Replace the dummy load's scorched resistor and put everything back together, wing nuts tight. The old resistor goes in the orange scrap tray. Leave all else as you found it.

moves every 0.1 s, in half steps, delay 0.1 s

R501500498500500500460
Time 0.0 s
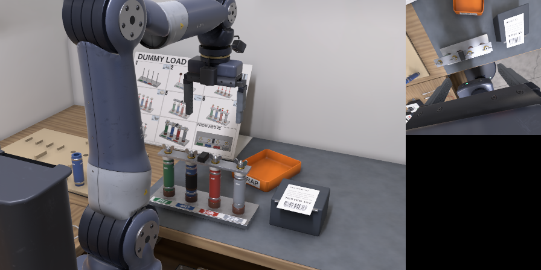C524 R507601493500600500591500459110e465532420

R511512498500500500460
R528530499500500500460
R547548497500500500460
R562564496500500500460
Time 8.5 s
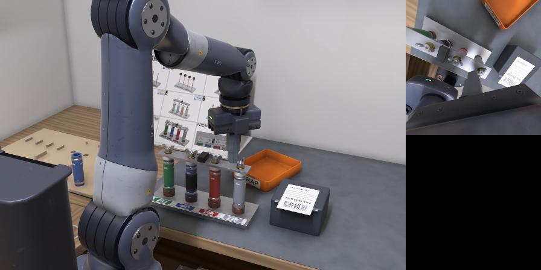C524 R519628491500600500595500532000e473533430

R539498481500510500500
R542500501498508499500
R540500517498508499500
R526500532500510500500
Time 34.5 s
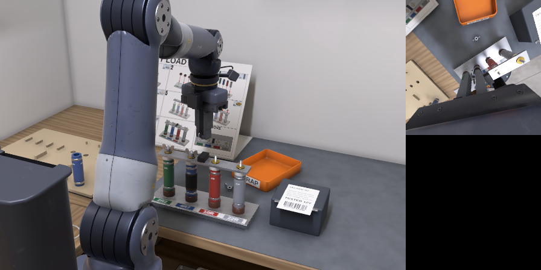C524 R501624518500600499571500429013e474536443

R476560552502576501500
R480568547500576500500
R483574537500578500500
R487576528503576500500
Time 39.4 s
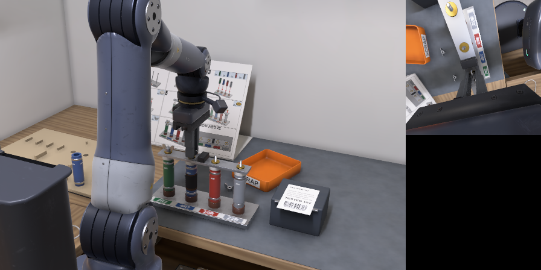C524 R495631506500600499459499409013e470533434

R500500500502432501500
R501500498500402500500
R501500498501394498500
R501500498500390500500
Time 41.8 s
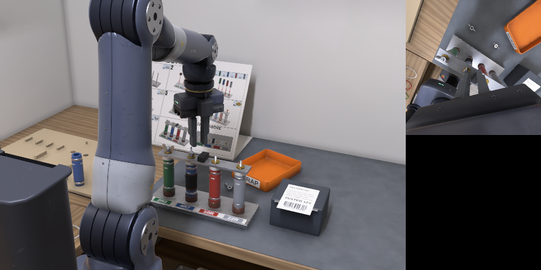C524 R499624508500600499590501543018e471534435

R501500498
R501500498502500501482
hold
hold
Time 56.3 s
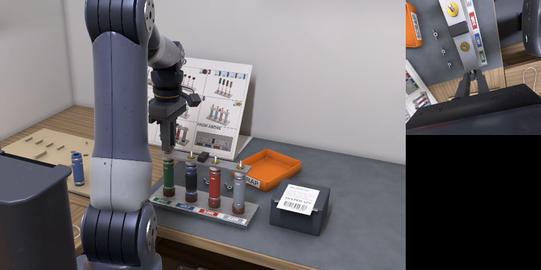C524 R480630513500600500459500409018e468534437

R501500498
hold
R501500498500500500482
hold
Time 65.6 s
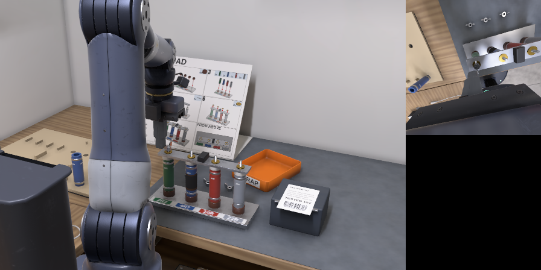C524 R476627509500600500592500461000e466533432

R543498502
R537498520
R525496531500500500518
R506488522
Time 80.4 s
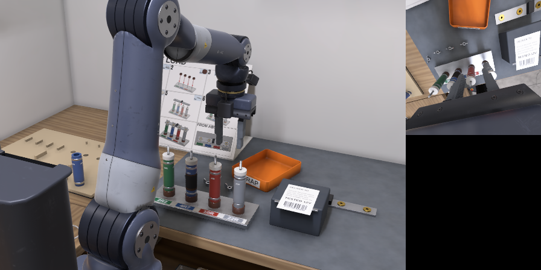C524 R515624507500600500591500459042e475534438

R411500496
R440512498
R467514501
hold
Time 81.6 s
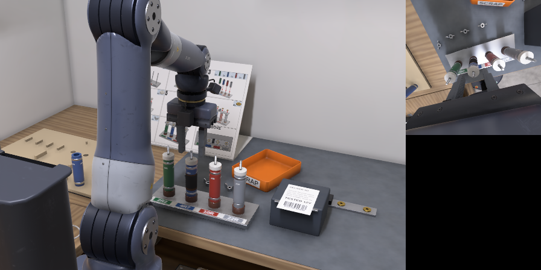C524 R494631506500600499591500459042e470533434

R501524498
R501512498
hold
hold
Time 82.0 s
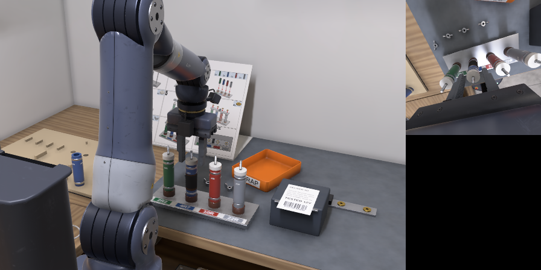C524 R495636506500600499591500459042e471534437

R500498500500500500460
R500498500500500500460
R500500500500500500460
hold
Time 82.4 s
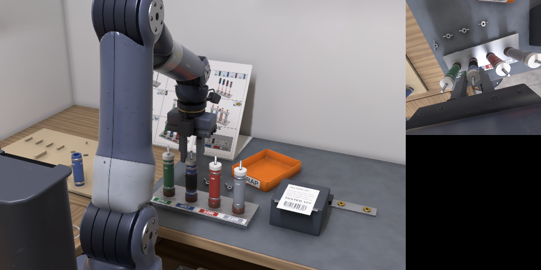C524 R494636506500600499591500459030e471534437

hold
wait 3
R500478497
R500456497
R501442498
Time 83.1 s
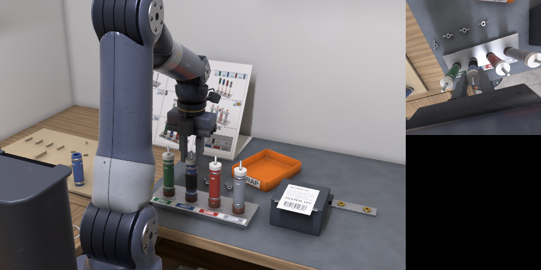C524 R494635506500600499591500459029e470534436

R496438499
R473438503
R447446508
R419468515
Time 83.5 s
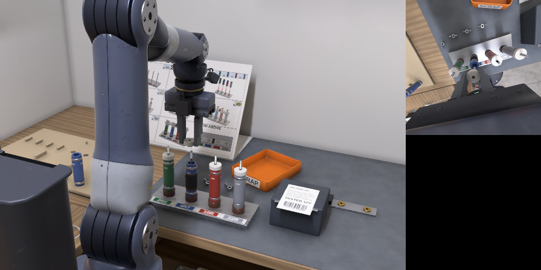C524 R492622506500600500591500459029e468533431

R403494518
R400522518
R404544519
R419566515
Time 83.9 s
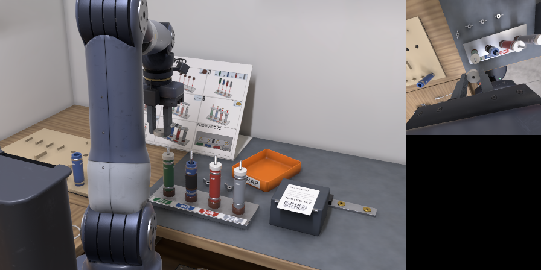C524 R472620510501600499591499459029e466533430

R431582513
R447594511
R460600508
R472606504
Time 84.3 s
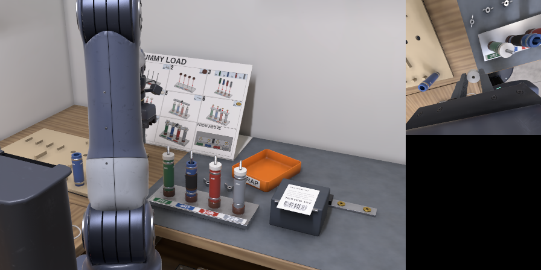C524 R457636513500600499591499459029e463534440

R483606503502500501500
R492592501
R497574500
R501550498
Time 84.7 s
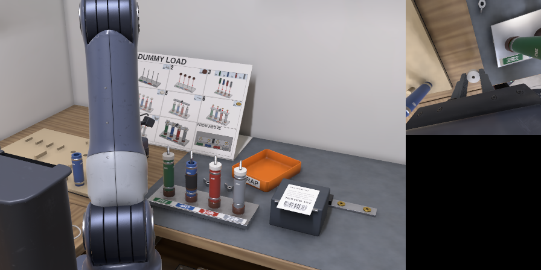C524 R452658514500600499591500459029e460539455

R501528498
R501512498
hold
hold
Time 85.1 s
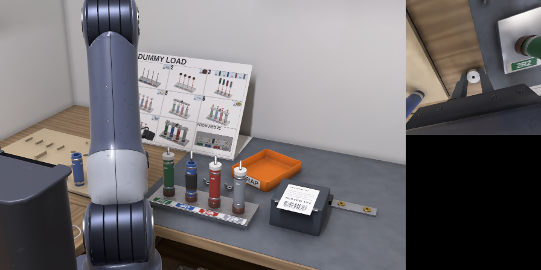C524 R452665514500600500591500459029e459542460

R501502498500500500513
hold
hold
hold
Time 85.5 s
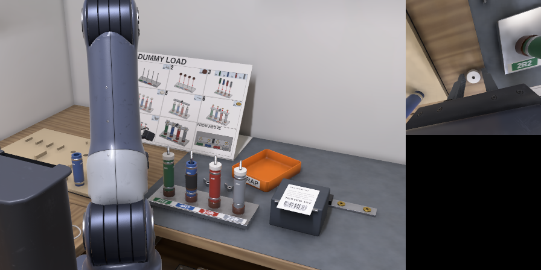C524 R452666514500600500591500459042e459542460

R501486498
R501462498
R504434498
R507410498
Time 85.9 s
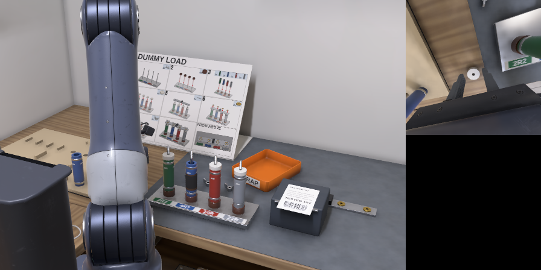C524 R452661514500600500591500459042e460541457

R511396496
R515396493
R525398493
R533402492
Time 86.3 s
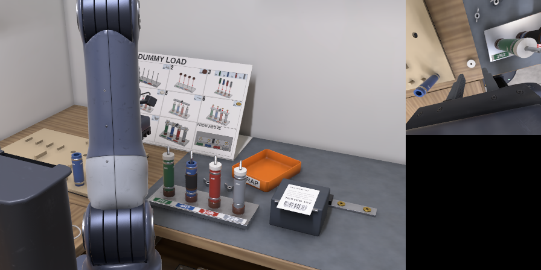C524 R455639514500600500591500459042e462535443

R548408488
R565422486
R582444483
R596470481
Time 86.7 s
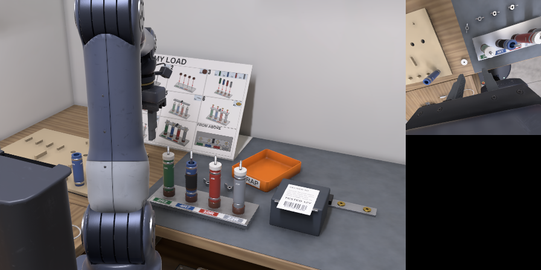C524 R466620511500600500591500459042e465533432

R599498481
R601520480
R587530483
R564532487
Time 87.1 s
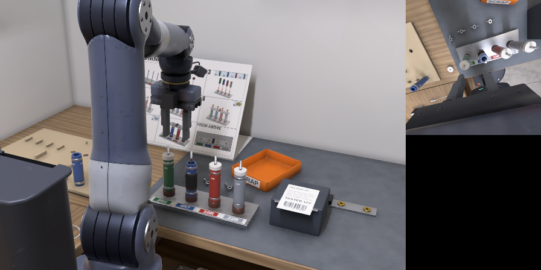C524 R487620507499600500591501459042e467533430

R540524492
hold
R504502498
hold
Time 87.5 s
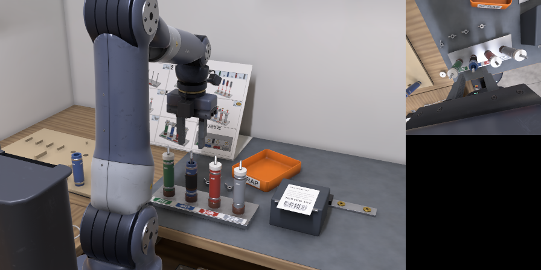C524 R494624506499600500591500459042e469533432

hold
R500518500
R500538500
R500558500
R501564498
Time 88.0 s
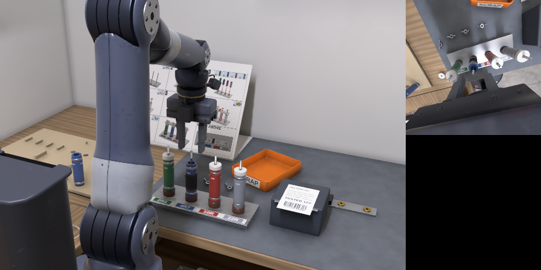C524 R494628506500600500591500459042e470533434

R501552498
R501536498
R500518500
hold
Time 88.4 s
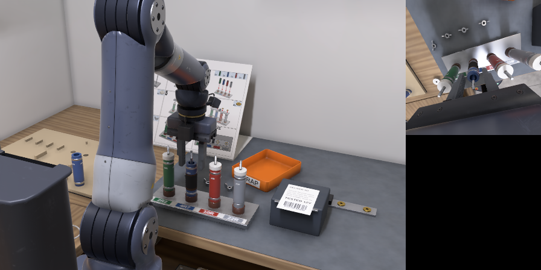C524 R494640506500600500591500459042e471534439

hold
R501498498500500500460
R501498498500500500460
R501500498500500500463
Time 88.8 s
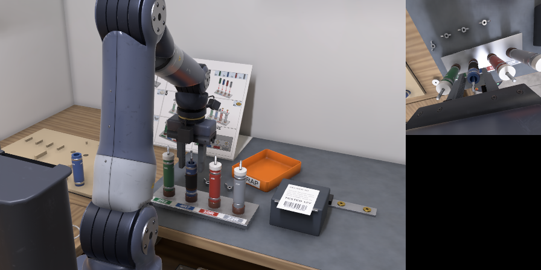C524 R494640506500600500591500459037e472534439

hold
hold
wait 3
R500478497
R500454497
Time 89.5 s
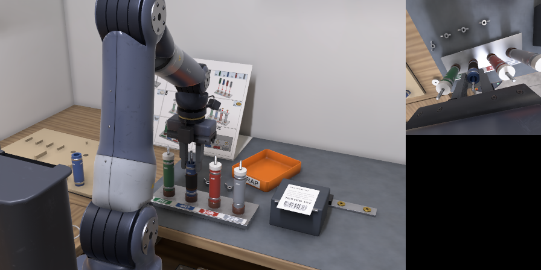C524 R494640506500600500591500459028e472534439

R501432498
R500422500
R498416499
R500414497
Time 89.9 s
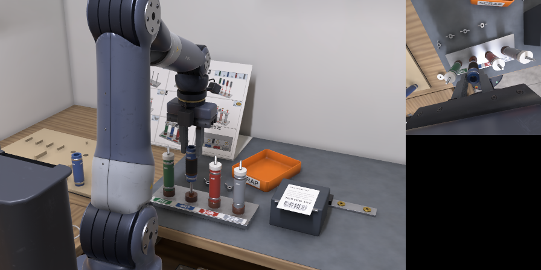C524 R494627506500600500591500459028e469533433

R501416498
R504420501
R519442511
R538466526
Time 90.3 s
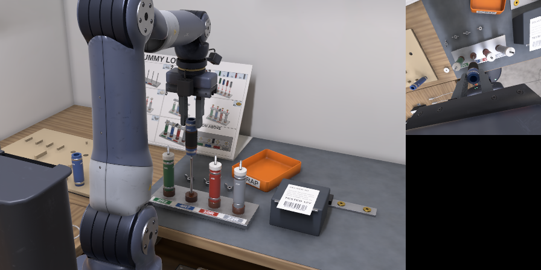C524 R495609506500600500591500459028e468532428

R561492545
R576510556
R582520561
R580526559
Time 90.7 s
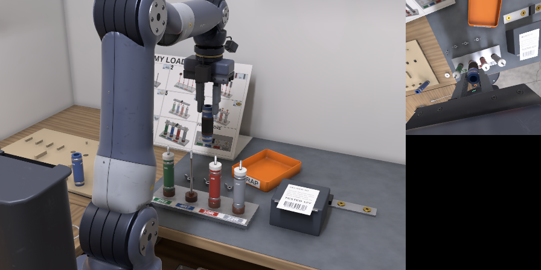C524 R507606515499600499591500459028e473534438

R580530559
R580534559
R579538558
R577542557
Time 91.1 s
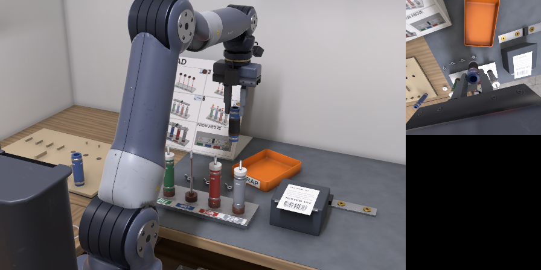C524 R524613528499600499591500459028e484541454

R574546555
R571550552
R566558549
R555562540
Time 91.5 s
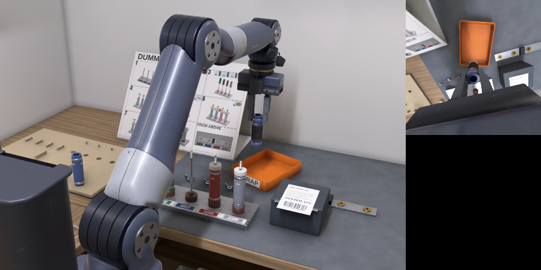C524 R540623540499600499591500459028e496553469

R534552525
R516538512
R505518504
hold
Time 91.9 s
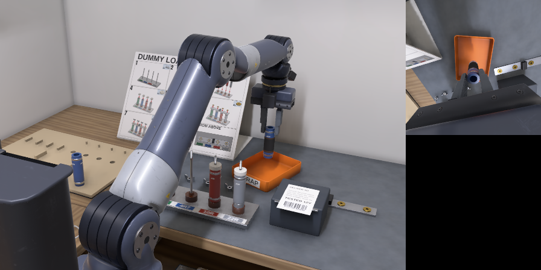C524 R549634546500600499591500459028e503563476

hold
hold
R500498497
R500506497
R500522497
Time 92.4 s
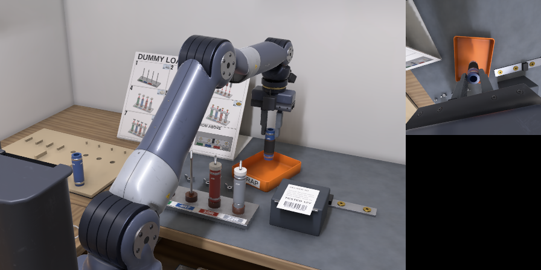C524 R549635546500600499591500459028e503563476

R500534497
R500540497
R498534499
R498524499
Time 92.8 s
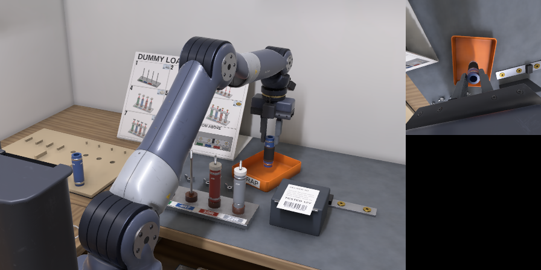C524 R549642546500600499591500459028e503564477

R500516497
R500514497
R500510497
R500504500
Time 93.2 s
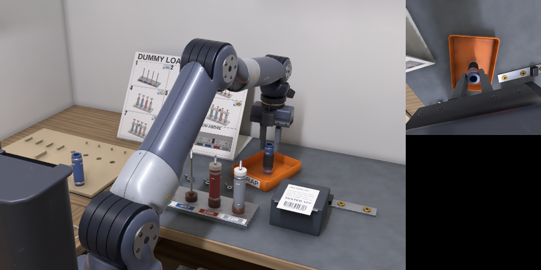C524 R549647546500600499591500459028e504565478

hold
hold
hold
R500502497
hold
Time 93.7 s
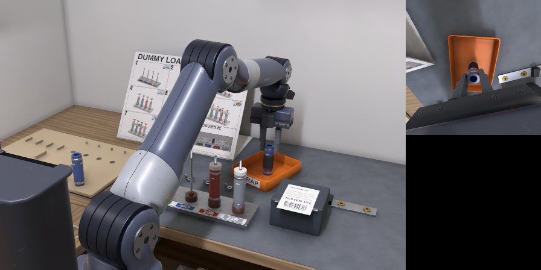C524 R549648546500600499591500459028e504566478

R500504497
hold
hold
R500504497500500500517
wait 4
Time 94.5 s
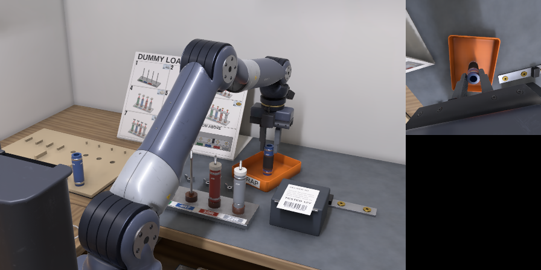C524 R549648546500600500591500459028e504566478

hold
hold
hold
R498486499
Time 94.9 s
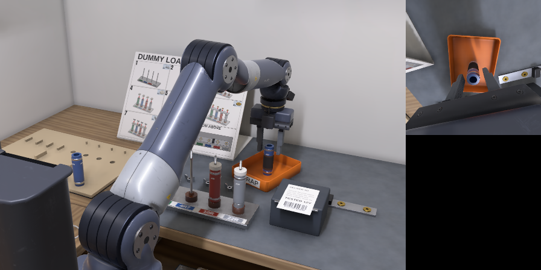C524 R549648546500600499591500459045e504566478

R498466499
R491456496
R478458493
R453468490
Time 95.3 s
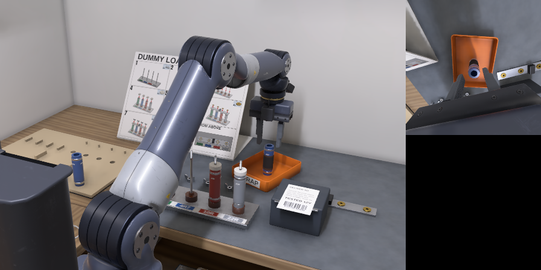C524 R547642546500600500591500459045e503564477

R425474487
R406480483
R399486482
R399490482
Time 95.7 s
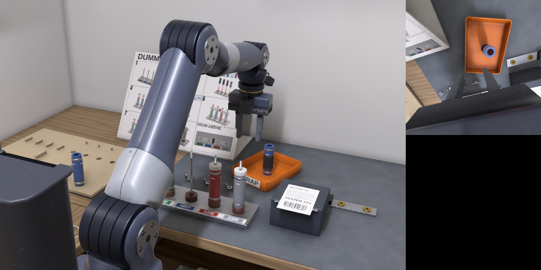C524 R531637544500600500591500459045e494555472

R397490484
R399492482
R399494482
R399494482
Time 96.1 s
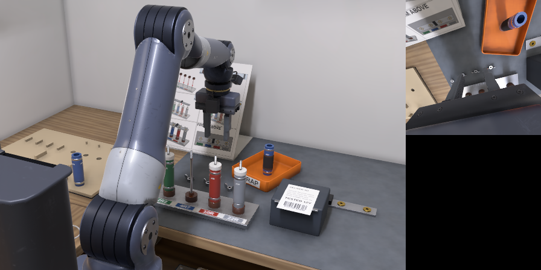C524 R508635540500600500591499459045e483547466

R399494482
R397496481
R399496482
R400498484
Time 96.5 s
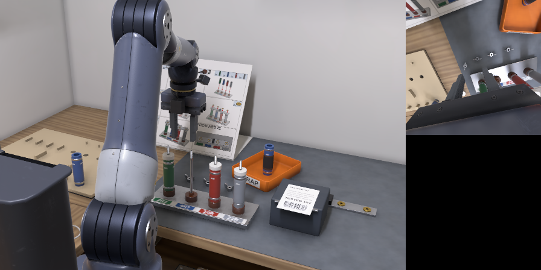C524 R486634537501600500591499459045e473542461

R399498482
R400498481
R401498482
R400498484
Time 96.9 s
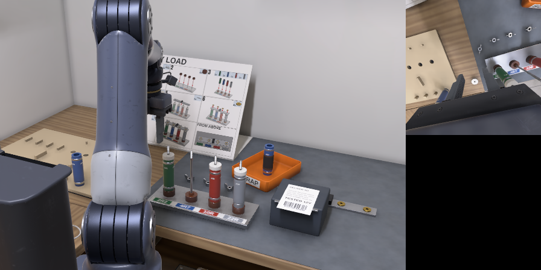C524 R464634533501600499591499459045e465540457

R400498484
R399498482
R399498482
R400500484500500503500
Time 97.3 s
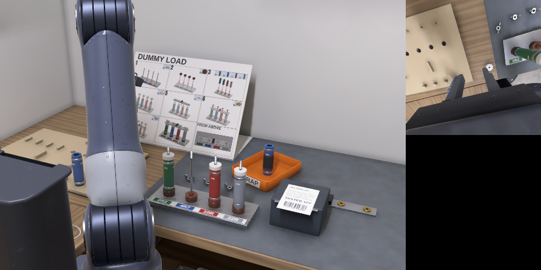C524 R442634530501600500591499459045e458539455

R400500484
R412500485
R434500489
R459500492
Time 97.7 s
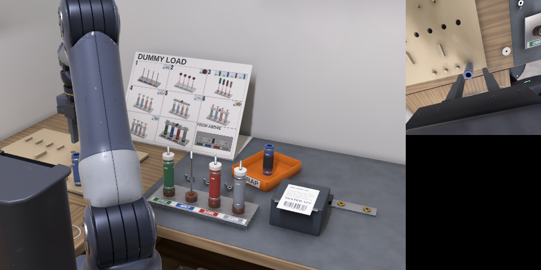C524 R421634527500600500591500459045e451540455

hold
R500498497
hold
R501498498
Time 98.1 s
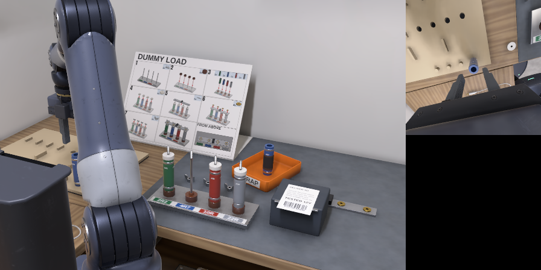C524 R418634527500600500591500459045e449541455

R501510498
R501532498
R503552500
R503562500
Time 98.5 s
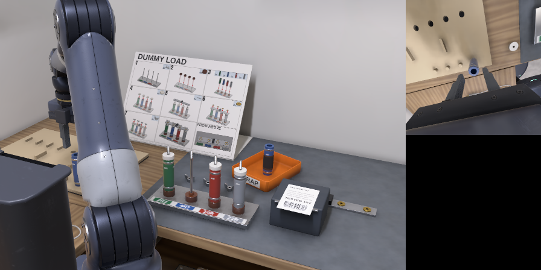C524 R418639527500600500591500459045e448541456

R501562498
R502550497
R502530497
R501512498
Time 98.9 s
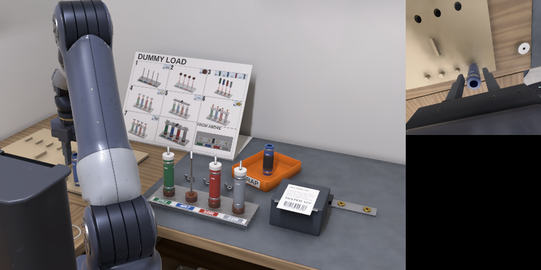C524 R418651526500600500591500459045e446544461

hold
hold
R501498498500500500460
R503498500500500500460
R503498500500500500460
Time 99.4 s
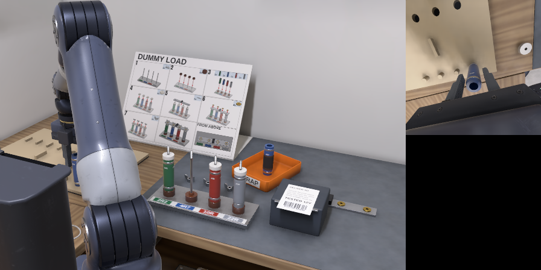C524 R418652526500600500591500459044e446545462

R501498498500500500465
hold
hold
hold
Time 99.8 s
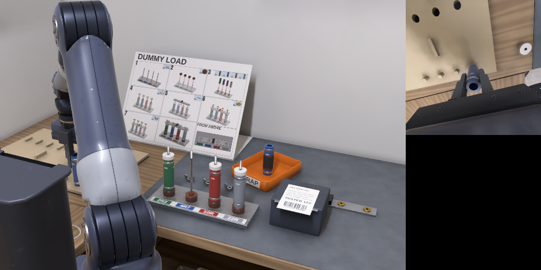C524 R418652527500600500591500459028e446545462

hold
R502490497
R502480497
R501470498
R504464498
R523450492
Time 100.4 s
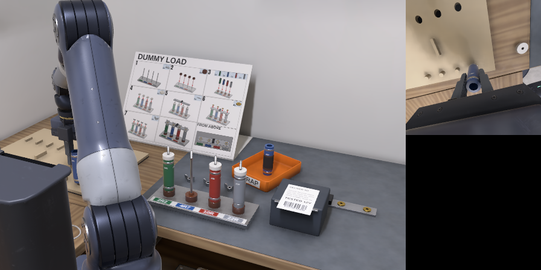C524 R418648526500600500591500459028e447544461

R544436488
R566432481
R578434478
R585436476
